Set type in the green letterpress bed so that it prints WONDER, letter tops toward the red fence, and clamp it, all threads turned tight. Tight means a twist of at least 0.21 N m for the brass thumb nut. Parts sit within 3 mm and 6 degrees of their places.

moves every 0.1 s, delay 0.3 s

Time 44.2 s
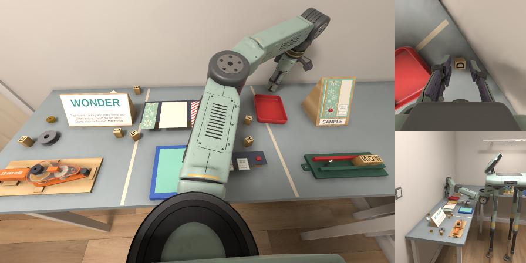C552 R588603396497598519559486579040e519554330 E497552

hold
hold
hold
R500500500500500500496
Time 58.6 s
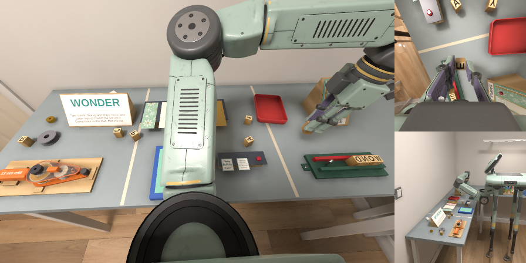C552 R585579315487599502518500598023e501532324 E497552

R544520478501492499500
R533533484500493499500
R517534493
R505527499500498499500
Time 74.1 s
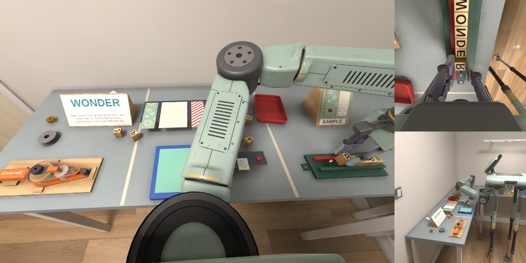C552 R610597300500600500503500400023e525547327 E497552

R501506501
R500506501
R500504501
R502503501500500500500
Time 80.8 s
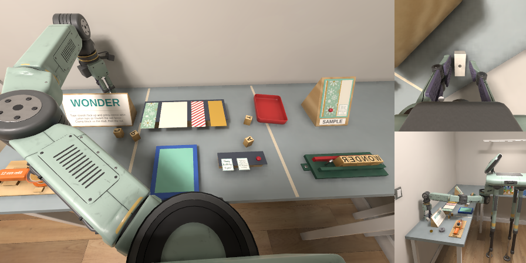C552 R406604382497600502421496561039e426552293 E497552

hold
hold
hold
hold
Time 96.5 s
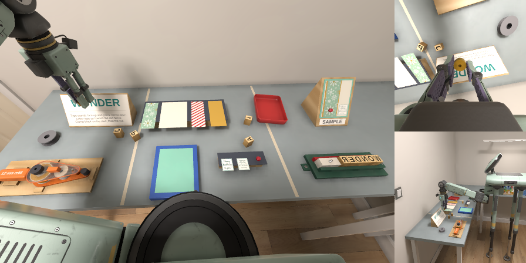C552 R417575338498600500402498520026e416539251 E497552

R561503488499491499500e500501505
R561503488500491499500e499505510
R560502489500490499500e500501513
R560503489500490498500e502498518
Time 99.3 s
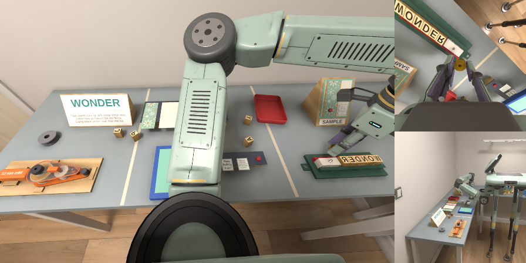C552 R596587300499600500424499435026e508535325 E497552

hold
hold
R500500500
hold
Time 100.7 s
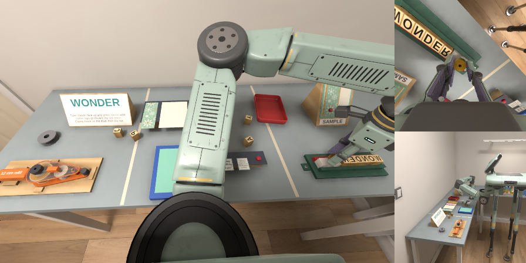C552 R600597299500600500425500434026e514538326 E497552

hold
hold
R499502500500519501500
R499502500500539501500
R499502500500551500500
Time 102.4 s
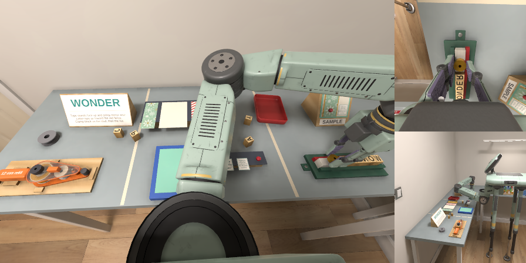C552 R601597299501600500506500600025e517553330 E497552

R499502500500559500500
R499502500500560500500e499496499
R499502500500559500500
R499502500501560500500e502506501
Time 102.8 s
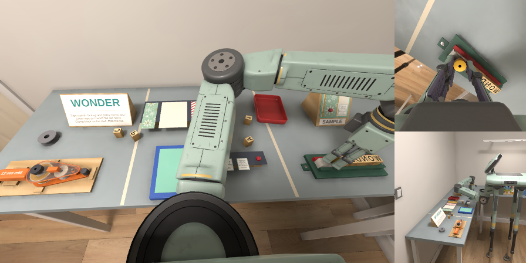C552 R601598299500600500582500558025e517552330 E497552

R499502500501560501500e501497499
R499502500500560501500
R499502500500560501500e499499500
R499502500500560500500e498498500
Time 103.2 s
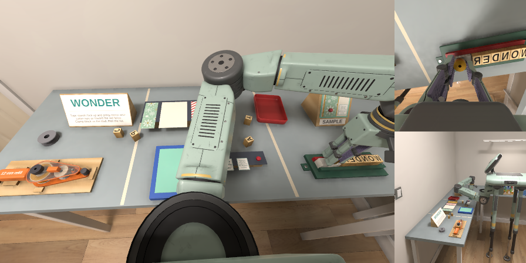C552 R601598299501600500597499474025e517553330 E497552

R499502500500559500500
R499502500500553500500
R499502500500545500510
R499502500500520500508
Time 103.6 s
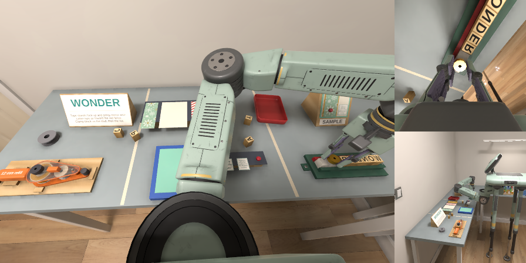C552 R601598299501600500541499409025e517552330 E497552

R499502500500493501500
R500500501500466501500
R501499500500449500500
R500499500500443500500
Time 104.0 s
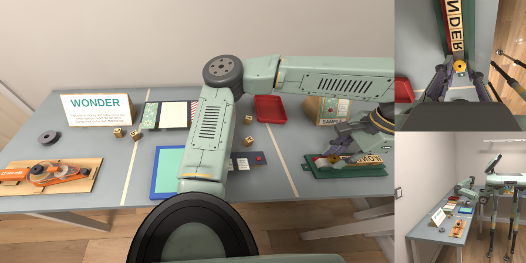C552 R600598299500600499496499400032e518556331 E497552

R500500500500442500500
R501500500500441500500
R500500501500442500500
R500499501500441500500
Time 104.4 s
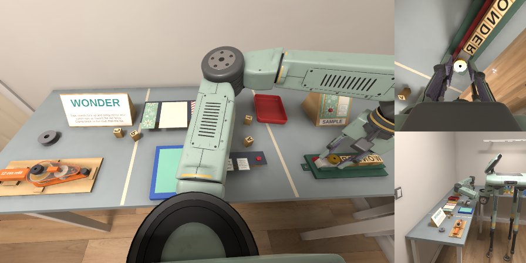C552 R601598299500600500565500424034e517551330 E497552

R500499500500442500500e498493498
R500499500500442500500
R500501501500442500500e499499500
R500500501500441500500e499502501
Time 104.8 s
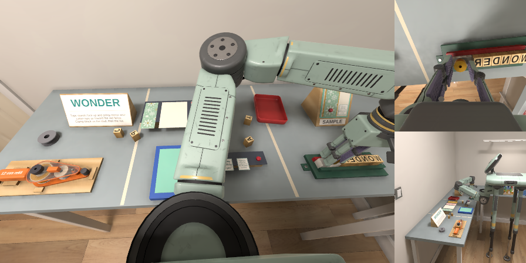C552 R601598299500600500600500503034e515544328 E497552

R500500500500442500500e499500500
R499500500500441500500e499500500
R499500500500441500500e499500500
R500500500500442500500e500502501
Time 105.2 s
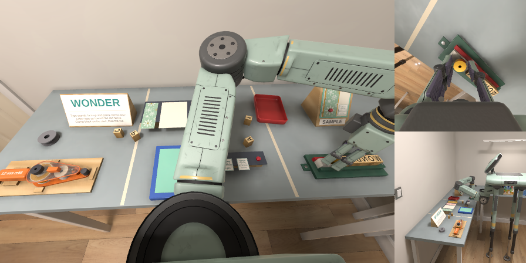C552 R601598299500600500562500579034e515543328 E497552

R500499500500441500500e500497499
R500500500500440500500e500501500
R499500500500441500500e500499499
R500500500500442500500e501503501
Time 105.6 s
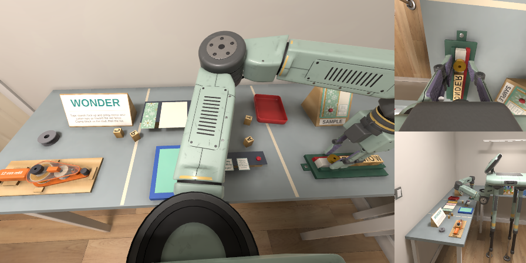C552 R600598299500600500478500598034e515543328 E497552

R500499500500441500500e500499500
R500500499500441500500e501501500
R500500499500441500500e500499500
R500500499500442500500e500499500
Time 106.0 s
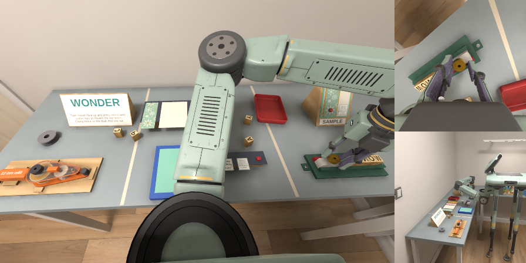C552 R600598299500600500410500544034e515543328 E497552

R500500500500444500500e500500500
R500500500500457500500
R500499500500475500489
R500499500500504500500
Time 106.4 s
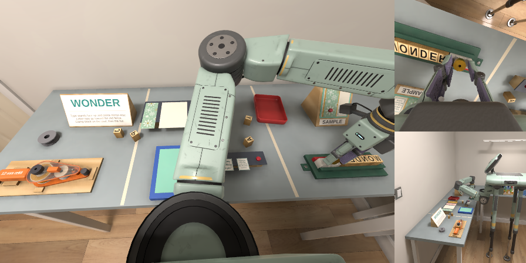C552 R600598299500600500409500459034e515543328 E497552

R500500500500529500500e503512504
R500501501500547500500
R499501500500556500500
R500501500500559501500
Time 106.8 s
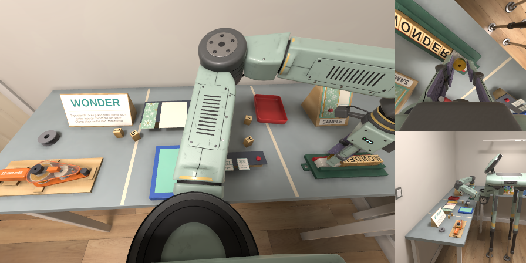C552 R600597299500600500418500443026e515541327 E497552

R500501500500559501496e505519505
R499501500500560500500
R499501500500559500500e499503501
R499501500500560500500
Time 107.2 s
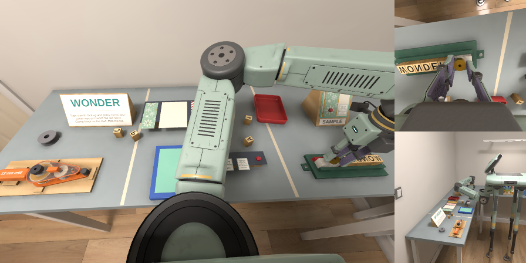C552 R600597299500600500402500521025e516548329 E497552

R499501500500559501500e500504501
R499501500500559501500e500497499
R499501500500559501500
R499501500500558501500e500499500
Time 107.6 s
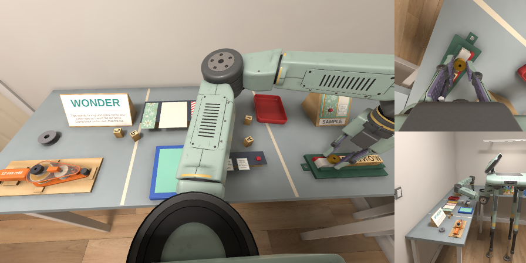C552 R601597299501600500455500589025e517552330 E497552

R499501500500559501500e499498500
R499501500500558500500
R499501500500559500500e499500500
R499501500500558500500e499496499
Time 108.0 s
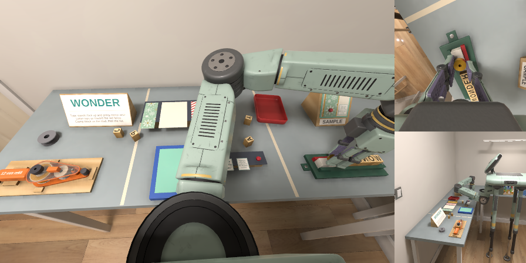C552 R601597299500600500541500591025e517553330 E497552

R499501500501559501500e501500500
R499501500501559500500e500497499
R499501500500558500500
R499501500500558500500e501502500
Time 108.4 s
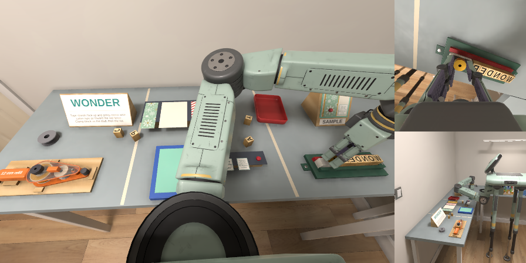C552 R601597299501600500597500526025e517552330 E497552

R499501500500559500500e500496499
R499501500501559500500
R499501500501557500500e499499500
R499501500500551501500e499495499
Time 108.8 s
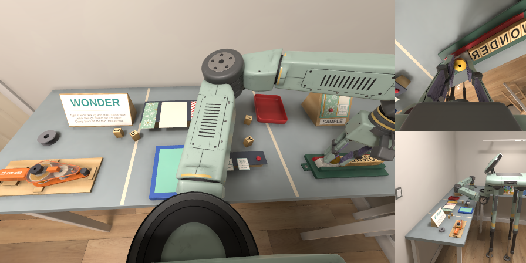C552 R601597299501600500581499441025e517553330 E497552

R499501501500540501500
R499501500500524500500
R500501500500509500500
hold
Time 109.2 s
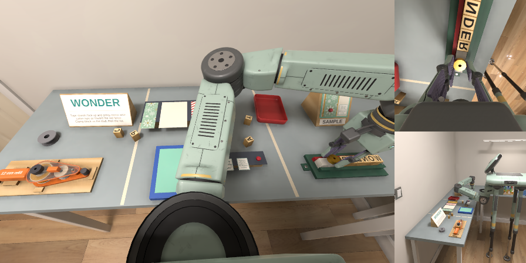C552 R601598299500600500515500401025e517552330 E497552

hold
R500501500500483500510
R500501500500465500508
R500500500500452500500
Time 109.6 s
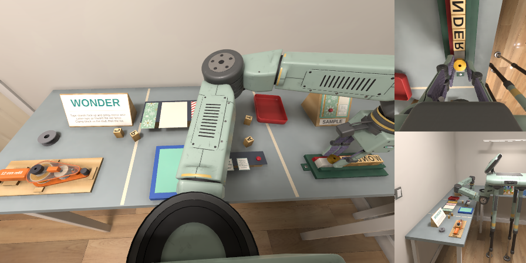C552 R601598299500600500500500400025e517553330 E497552

R500499500500445500500
R500500501500442500500
R501500501500441500500
R500499500500441500500e498488496
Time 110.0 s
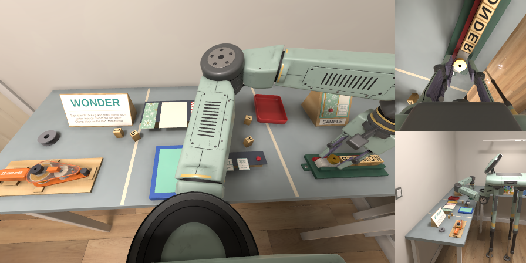C552 R601598299500600500544500410033e516550330 E497552

R500499500500441500500e499496499
R500500501500441500500
R500500501500440500500e500501500
R500500500500442500500e499503501
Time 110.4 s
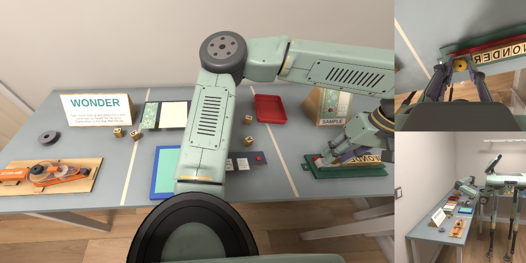C552 R601597299500600500599500487033e515543328 E497552

R500500500500442499500e500505502
R500500500500440500500
R499500500500441500500e500500500
R499500501500441500500e499500500
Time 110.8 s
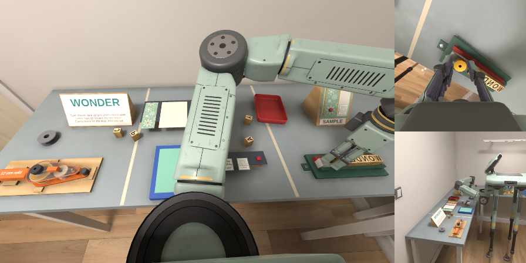C552 R601597299500600500573500569033e515542327 E497552

R500500500500441500500e500505502
R500500500500442500500e500500500
R500500499500441500500e500500500
R499500500500440500500e499500500
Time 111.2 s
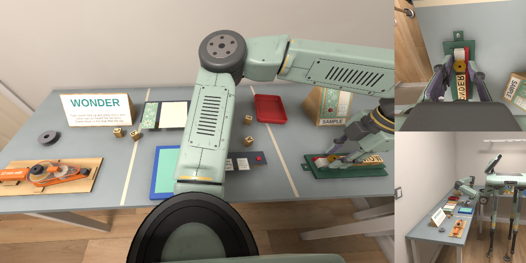C552 R600598299500600500493500600033e515542327 E497552

R500500500500442500500e499497499
R500500500500441500500e500500500
R500500499500442500500e500502501
R500500499500442500500e501503501
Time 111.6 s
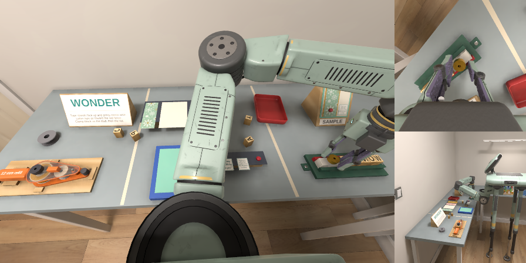C552 R600598299500600500418500557033e515543328 E497552

R500500500500442500500
R500500500500450500500e498489496
R500499500500462500489
R500500500500492500500
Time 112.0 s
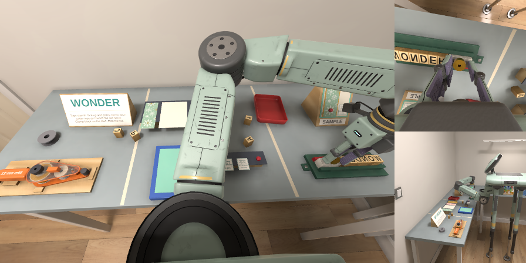C552 R600598299500600500404500473033e515543328 E497552

R500500500500525500500
R500500500500545500500
R500500499500555500500
R500500499500560500500e504522507
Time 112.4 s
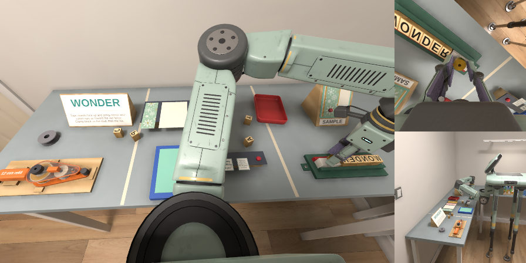C552 R600598299500600500417500444027e514540326 E497552

R499500499500561501496
R499500499500559501500
R499500499500560501500
R498500499499560501500e500507502
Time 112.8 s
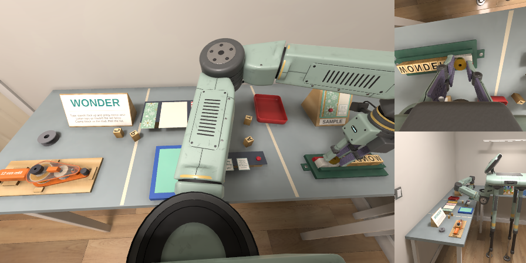C552 R601597299500600500402500520025e516547329 E497552

R498500499499561501500e500503501
R498500500500561501500
R498500500500560501500e499496499
R498500500500559501500
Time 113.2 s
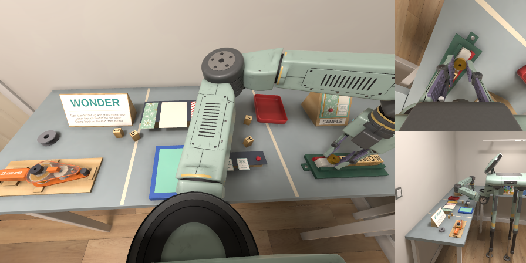C552 R601597299501600500454500589025e517552330 E497552

R498500501501559500500e499503501
R498500501501560500500e499498500
R499500501501560501500
R499500501501559501500e500497499
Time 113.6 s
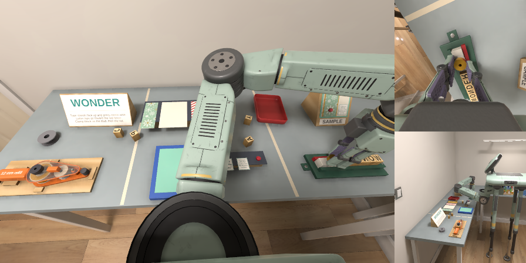C552 R601597299500600500539500592025e517552330 E497552

R499500501500560500500e499496499
R499500501500560500500
R499500501501559500500e500500500
R500500501501559500500e500497499
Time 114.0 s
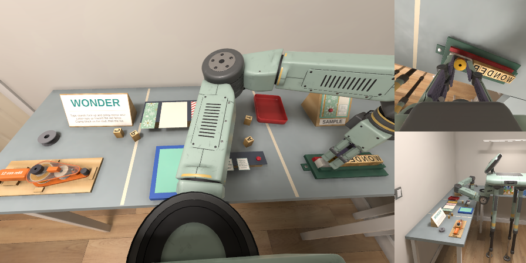C552 R601598299500600500596500527025e517552330 E497552

R500500501501560500500e500500500
R500500501500558500500e500496499
R500500501500557500500
R500500501501552500500
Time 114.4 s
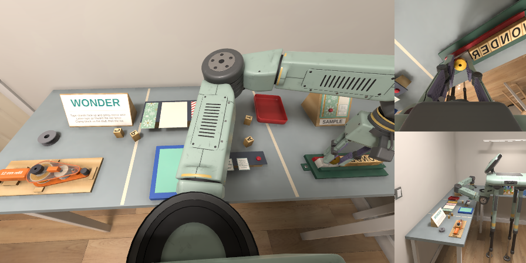C552 R601598299500600500581500441025e517553330 E497552

R500500500500539500510
R501500500500507500508
R501500500500476500500
R500500500500455500500
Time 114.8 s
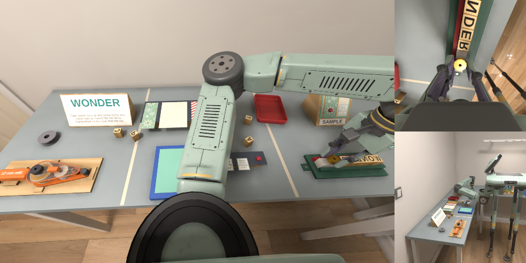C552 R600598299500600500515500401025e518554330 E497552

R500500500501445500500
R500500500501441500500
R500500500500441499500
R500500501500440499500
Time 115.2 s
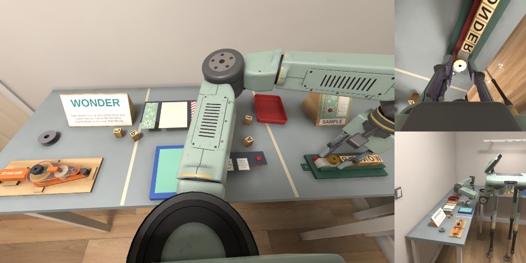C552 R601598299500600500553500415033e517553330 E497552

R500499500499442500500
R500499501500441500500e499494498
R500500501500441500500
R500501500500441500500e499500500
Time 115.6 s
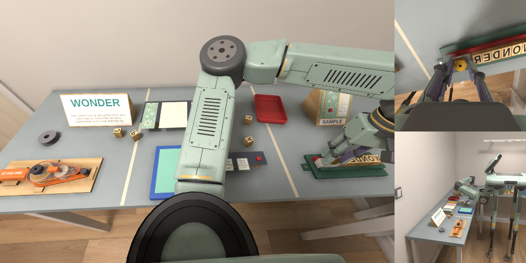C552 R601598299500600500599500487033e516545328 E497552

R500500500500440500500e499500500
R500500500500443500500e500504502
R499499501500441500500e499501501
R500500500500441500500e499499500
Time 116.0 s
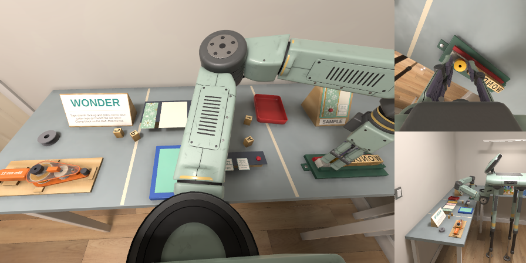C552 R601598299500600500572500569033e515542327 E497552

R500500500500442500500e499500500
R500500500500442500500e500501500
R499500500500441500500e500503501
R499500499500441500500
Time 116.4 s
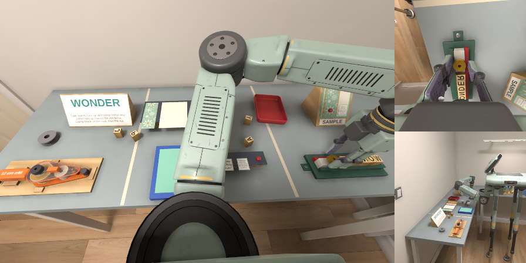C552 R601598299500600500492500600033e515543328 E497552

R500500499500441500500e500500500
R500499500500441500500
R500500500500442500500e501503501
R500500500500442500500e501501500
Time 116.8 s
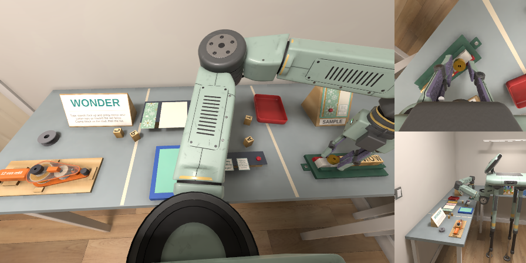C552 R600598299500600500418500557033e515542327 E497552

R500501500500444500500e501500500
R500500500500449500500e501501500
R500500499500459500500
R500500500500475500500
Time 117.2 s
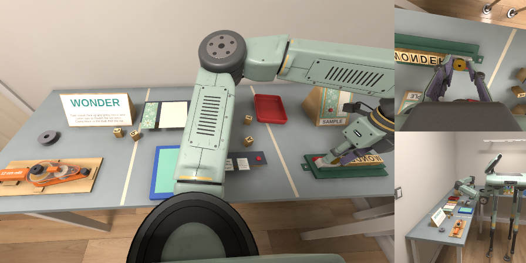C552 R600597299500600500404500473033e515542327 E497552

R500499500
hold
hold
R500500500
